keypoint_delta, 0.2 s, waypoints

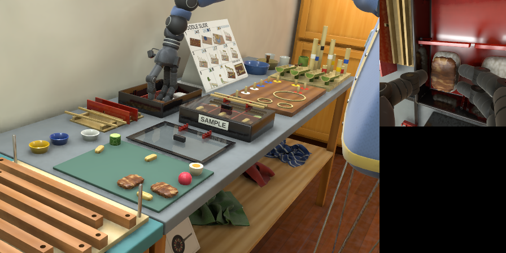R -78 463 1524, -19 94 -29, 52 34 79, 48, tips 0 -36 177, 15 34 178, -15 34 178. Camera 520, 3 35 94, 100 -8 0

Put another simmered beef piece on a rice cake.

R500499499498499497502502504t500500499i500501500m500501500
